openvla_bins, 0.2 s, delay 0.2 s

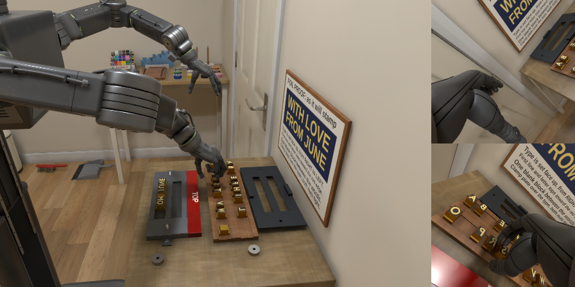R -18 91 890, -1 88 47, 100 -3 7, 32, tips 13 17 104, 20 62 105, 5 61 105, -8 34 56, -18 33 50. L -42 -182 1072, 0 88 47, -99 -8 14, 81, tips 13 10 103, 18 -89 104, 3 -90 105, -11 -90 102, -24 -88 86. Base. Camera 555, 0 -88 -47

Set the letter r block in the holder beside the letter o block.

128 128 128 128 128 128 102 128 128 128 128 128 128 128 128 128 128 128 128 128 128 128 128 128 128 128 128 128 255 128 128 128 128 128 128 128 128 128 128 128 128 128 128 128 128 128 128
